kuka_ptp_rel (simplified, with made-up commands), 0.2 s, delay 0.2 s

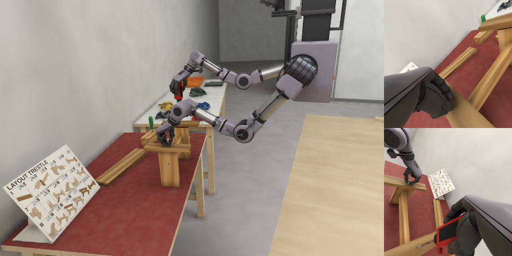R joints 66 -15 56 17 -87 -43, 727 -45 446, 16 -1 -99, 54 84 8, 31, tips -7 19 121, 22 61 123, 5 70 124, -14 77 122, -32 65 110. L joints 33 1 81 3 -78 -3, 652 268 255, 0 -1 -100, -100 5 0, 4, tips 15 -37 124, 21 -56 125, 5 -56 125, -11 -40 66, -27 -38 60. Torso joints 577. Base. Camera -29 1371 801, 41 -85 -34, -91 -42 -6

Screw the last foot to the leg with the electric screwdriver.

R: PTP_REL {A1 0.14, A2 -0.13, A3 -0.74, A4 -0.08, A5 0.60, A6 -0.08}
R: GRIP(16.2)
L: GRIP(3.9)
